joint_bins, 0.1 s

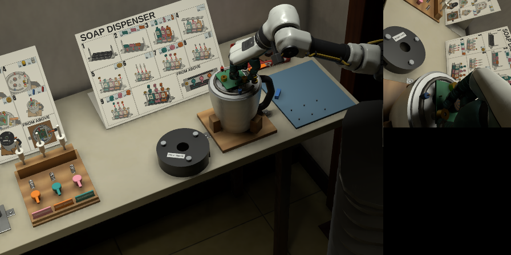R joints -3 34 126 23 -82 8, 414 -344 1002, 2 -17 -99, 99 14 0, 6, tips 12 32 124, 16 60 124, 7 44 63, -10 41 57, -22 41 51. Torso joints 452. Base. Camera 202 1001 2150, 19 -69 -70, -98 -20 -7

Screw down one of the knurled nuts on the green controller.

122 152 126 161 149 110 14 128 128 128 128 128 128 128 128 128 128 128 128 128 128 128 128 128 128 128
